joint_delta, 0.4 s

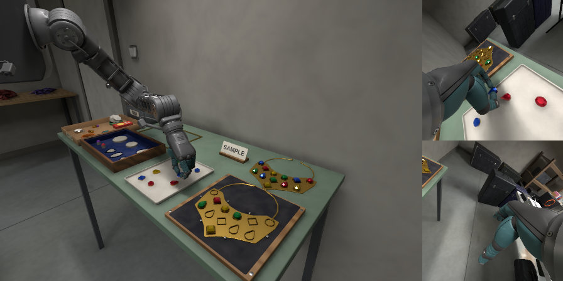R joints 23 -4 -57 120 -15 -115 49, 383 70 203, 0 0 -100, 100 0 0, 96, tips 15 -12 123, 21 106 124, 4 106 125, -13 107 122. L joints -28 34 24 115 36 -60 7, 395 487 35, -1 -1 -100, -98 -18 1, 4, tips 18 -32 107, 18 -59 108, 6 -44 66, -10 -41 58. Torso joints 440. Base. Camera 948 322 394, -83 40 -39, 44 90 -2

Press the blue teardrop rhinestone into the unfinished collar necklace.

R500500501500501500500500 L728516371344418463571496t500494496i501507497m500499497r500499499 B500500500
